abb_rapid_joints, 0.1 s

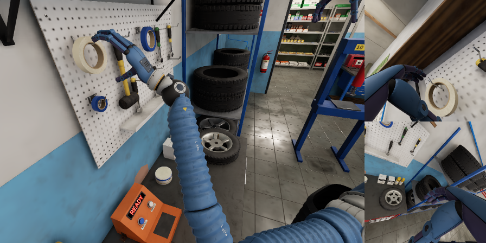R joints 162 8 -95 52 -62 110 -132, 436 52 993, 0 0 -100, 100 0 0, 116, tips 15 -27 139, 23 111 142, 6 111 142, -11 111 137. L joints -23 101 66 87 0 -49 73, 590 893 899, 70 71 -6, 8 -16 -98, 116, tips 15 27 139, 23 -111 142, 6 -111 142, -11 -111 138. Torso joints 400. Camera -11 925 1023, 76 -35 -54, -43 -90 -1
T_ROB_R: MoveAbsJ [162.2,7.7,-95.0,52.4,-62.0,109.9,-131.7], vmax, fine, tool0;
T_ROB_R: g_MoveTo 116.2;
T_ROB_R: Set_thumb [15.0,-27.0,138.7];
T_ROB_R: Set_index [23.0,110.7,142.2];
T_ROB_R: Set_middle [6.1,110.9,142.1];
T_ROB_R: Set_ring [-10.6,111.5,137.5];
T_ROB_L: MoveAbsJ [-23.0,100.9,66.4,87.1,-0.5,-48.8,72.8], vmax, fine, tool0;
T_ROB_L: g_MoveTo 116.2;
T_ROB_L: Set_thumb [14.9,26.6,138.7];
T_ROB_L: Set_index [23.1,-111.1,142.1];
T_ROB_L: Set_middle [6.2,-110.9,142.4];
T_ROB_L: Set_ring [-10.7,-111.0,138.0];
Set_torso [399.8];

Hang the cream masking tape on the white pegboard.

T_ROB_R: MoveAbsJ [162.1,7.6,-95.1,52.3,-62.1,109.9,-131.8], vmax, fine, tool0;
T_ROB_L: MoveAbsJ [-20.6,96.8,66.4,95.9,0.5,-53.7,69.4], vmax, fine, tool0;
T_ROB_L: Set_thumb [15.0,26.4,138.6];
T_ROB_L: Set_index [23.0,-111.3,142.1];
T_ROB_L: Set_middle [6.2,-111.1,142.4];
T_ROB_L: Set_ring [-10.7,-111.2,138.0];
